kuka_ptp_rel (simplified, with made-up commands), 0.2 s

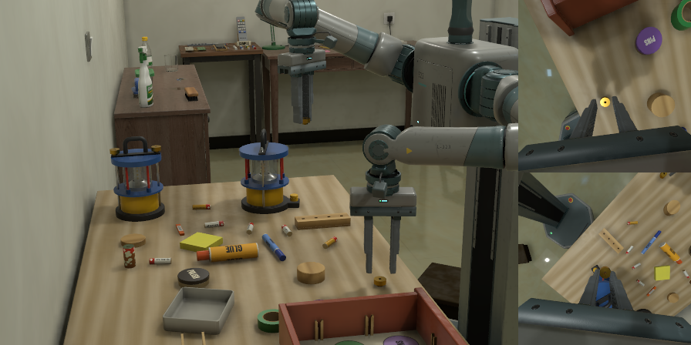R joints 116 18 -92 107 -64 89 -30, 491 -4 265, 0 1 -100, 89 46 0, 23. L joints 91 76 -95 116 88 -86 -71, 487 453 48, 0 0 -100, 93 -37 0, 36. Torso joints 617. Base. Camera 1109 1728 688, -26 -92 -30, -96 28 -3

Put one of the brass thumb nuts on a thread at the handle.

R: PTP_REL {A1 -0.49, A2 6.18, A3 -0.43, A4 0.13, A5 -0.94, A6 2.21, A7 -8.26}
R: GRIP(0.0)
L: PTP_REL {A1 -0.01, A2 0.04, A3 0.00, A4 -0.02, A5 0.01, A6 0.02, A7 -0.06}
